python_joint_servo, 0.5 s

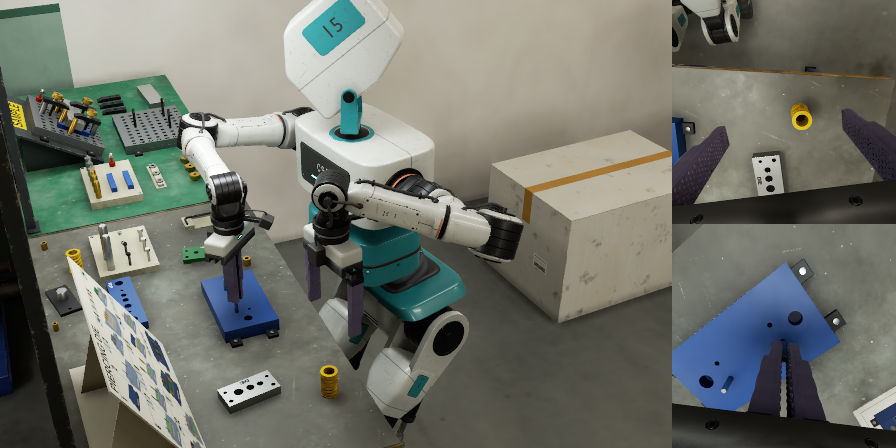R joints 105 -1 -92 78 -75 92 -45, 425 75 926, 0 -1 -100, 83 55 -1, 6. L joints 149 70 -123 114 116 -104 41, 351 351 1018, 0 0 -100, 0 100 0, 128. Torso joints 272. Base. Camera 1066 1481 1994, -47 -73 -51, -84 55 -2
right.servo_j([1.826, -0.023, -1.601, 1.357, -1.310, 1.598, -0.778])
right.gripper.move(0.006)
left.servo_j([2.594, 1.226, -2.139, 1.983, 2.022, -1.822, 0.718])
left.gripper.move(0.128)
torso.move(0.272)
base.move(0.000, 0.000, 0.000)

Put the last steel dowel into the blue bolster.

right.servo_j([1.819, -0.014, -1.605, 1.373, -1.318, 1.588, -0.772])
right.gripper.move(0.000)
